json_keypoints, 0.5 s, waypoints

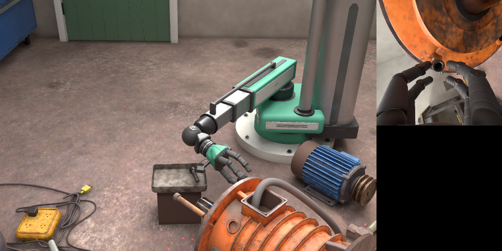R 248 733 297, -72 67 -19, -7 -34 -94, 28, tips 18 -22 147, 18 22 147, -18 22 147, -18 -22 147. Camera 349 1907 1184, 6 -86 -51, -100 -6 -1
{"arm": {"points": [333.8, 652.8, 319.1, 249.4, 741.4, 319.2, 245.9, 725.1, 274.0], "thumb": [18.4, -22.1, 146.6], "index": [18.4, 22.1, 146.8], "middle": [-18.4, 22.0, 146.5], "ring": [-18.4, -21.9, 146.6]}}

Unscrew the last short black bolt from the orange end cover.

{"arm": {"points": [341.8, 661.1, 325.3, 267.0, 756.6, 315.0, 242.6, 727.6, 301.8], "thumb": [18.4, -17.6, 146.6], "index": [18.4, 17.1, 146.8], "middle": [-18.4, 17.5, 146.5], "ring": [-18.4, -17.4, 146.6]}}
